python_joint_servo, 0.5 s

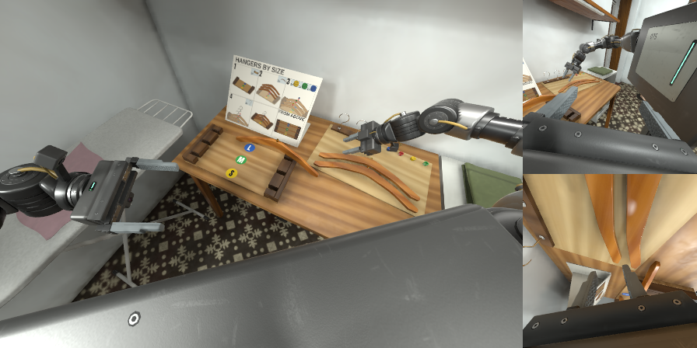R joints 71 79 -91 102 -38 5 38, 507 -463 105, 44 38 -81, -88 35 -32, 44. L joints 35 63 -31 142 -35 31 -107, 299 131 347, -20 -97 -12, -98 21 -6, 110. Torso joints 783. Base. Camera 118 -15 644, 52 -12 -84, -22 -97 0
right.servo_j([1.244, 1.384, -1.590, 1.781, -0.662, 0.080, 0.656])
right.gripper.move(0.044)
left.servo_j([0.611, 1.099, -0.544, 2.483, -0.609, 0.547, -1.873])
left.gripper.move(0.110)
torso.move(0.783)
base.move(0.000, 0.000, 0.000)

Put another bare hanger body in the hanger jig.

right.servo_j([1.211, 1.360, -1.605, 1.268, -0.817, 0.673, 0.513])
left.servo_j([0.610, 1.099, -0.544, 2.482, -0.609, 0.548, -1.874])
base.move(0.000, 0.000, 0.001)
